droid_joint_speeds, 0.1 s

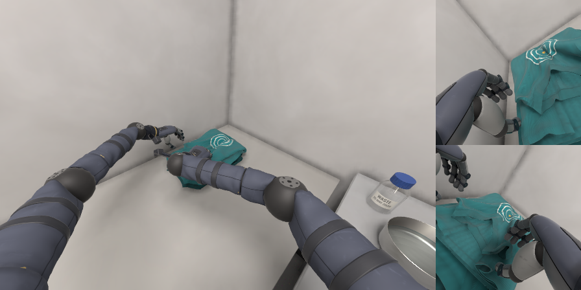R joints 77 -18 -93 54 20 -80 100, 652 172 926, 38 3 -93, 89 -28 36, 44, tips 15 17 124, 21 76 125, 4 76 126, -13 77 122, -28 79 110. L joints 71 35 -64 37 115 -42 -55, 781 314 927, 31 -22 -93, -79 49 -38, 43, tips 15 -18 124, 21 -75 125, 4 -76 125, -12 -76 122, -28 -78 110. Torso joints 679. Base. Head 8 36. Camera 138 12 1406, 80 11 -59, 14 -99 0

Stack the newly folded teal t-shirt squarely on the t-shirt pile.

[-0.01, -0.01, 0.00, -0.04, 0.00, 0.03, -0.01, 0.54, 0.000, 0.000, 0.000, 0.000, 0.000, 0.000, 0.000, 0.000, 0.000, 0.000, 0.000, 0.000, 0.000, 0.000, 0.000, 0.02, -0.08, 0.03, -0.15, 0.02, -0.04, -0.08, 0.55, 0.000, 0.000, 0.000, 0.000, 0.000, 0.000, 0.000, 0.000, 0.000, 0.000, 0.000, 0.000, 0.000, 0.000, 0.000, -0.001, 0.000, 0.000, 0.00, 0.00, 0.00]
